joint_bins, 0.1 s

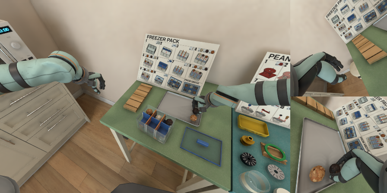R joints 108 57 -120 104 -125 33 -123, 540 -164 24, -8 -3 -100, 92 39 -9, 17, tips 13 17 105, 13 57 106, 6 37 61. L joints 65 92 -51 125 88 -76 79, 482 303 152, 1 0 -100, -100 1 -1, 18, tips 12 -24 105, 20 -54 105, 6 -55 105. Torso joints 234. Base. Camera 148 17 500, 67 15 -72, 19 -98 -3

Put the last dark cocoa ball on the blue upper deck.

128 128 128 128 128 128 128 5 128 129 128 128 127 128 128 128 127 128 128 128 128 128 128 128 56 128 128 128 128 128 128 128 128 128 128 128 128 128
